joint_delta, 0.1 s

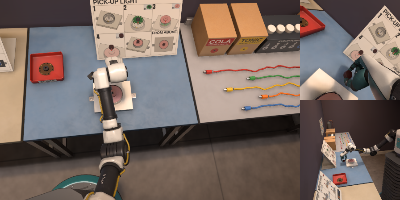R joints 35 21 79 17 -76 1, 605 -391 58, 0 -1 -100, 99 -10 1, 11, tips 15 28 124, 15 64 125, 7 44 67, -10 40 60, -21 40 54. Torso joints 365. Base. Camera 82 -280 1075, 31 -22 -92, -32 -94 12

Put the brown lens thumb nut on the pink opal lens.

R447553614601446471489t501511497i501489497m500500497r500501497l500501498 B500500500
